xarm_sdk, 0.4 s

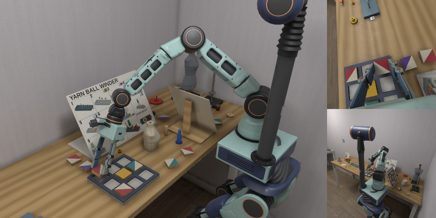R 397 516 70, -3 45 -89, 100 6 -1, 47. Base. Camera -394 1052 832, 58 -66 -48, -74 -67 3
arm.set_servo_cartesian([397.5, 516.2, 69.7, -179.4, -26.8, 93.0])
arm.set_gripper_position(287)
base.move(0.0, 0.0, 0.0)

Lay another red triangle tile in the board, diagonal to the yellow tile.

arm.set_servo_cartesian([397.6, 515.9, 65.6, -179.4, -26.1, 93.0])
arm.set_gripper_position(227)
base.move(0.0, -0.2, 0.0)
